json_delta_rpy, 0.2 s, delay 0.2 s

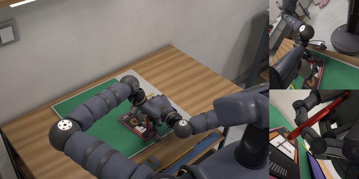R 597 5 835, 77 -5 -64, 62 31 72, 0, tips 35 65 102, 21 42 64, 5 40 64, -10 38 59, -22 38 55. L 471 77 851, 6 15 -99, 35 92 16, 0, tips 18 -37 107, 19 -57 108, 6 -45 62, -10 -43 56, -22 -42 51. Base. Camera -283 470 1796, 69 -31 -66, -39 -92 2

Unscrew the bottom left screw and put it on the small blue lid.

{"left": {"position": {"x": -0.1, "y": 0.0, "z": 1.0}, "rotation": {"roll": 0.0, "pitch": 0.0, "yaw": -4.5}}}
